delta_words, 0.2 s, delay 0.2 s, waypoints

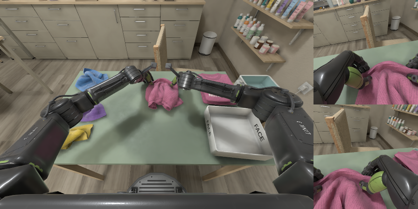R 99 496 550, -38 87 33, 54 -7 84, 17, tips 16 29 124, 21 60 126, 4 62 125, -13 62 122, -28 63 109. L -30 496 565, 44 88 15, 20 7 -98, 16, tips 16 -31 124, 21 -62 125, 4 -62 125, -12 -61 122, -27 -63 109. Base. Head 0 52. Camera 520, 0 79 61, 100 0 0

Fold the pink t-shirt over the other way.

R left 2 down 1 near 2 tipaway 0 close 8t499504500i500495500m500495500r500495500l500495500 L right 1 near 2 close 7t499497501i500505500m500505500r500504500l500504500 B500500500
